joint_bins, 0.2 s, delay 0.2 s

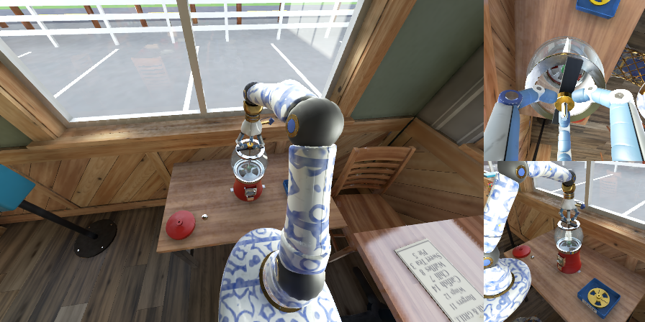R joints 9 28 18 85 -8 68 -154, 557 37 369, 0 1 -100, -96 28 0, 26, tips 0 -20 133, 19 10 133, -19 11 133. Torso joints 583. Base. Head -7 49. Camera 17 142 884, 66 -8 -75, -12 -99 0

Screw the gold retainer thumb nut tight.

114 128 109 126 138 129 197 16 128 128 128 128 128 128 129 128 128 128 128 128 128 128 128
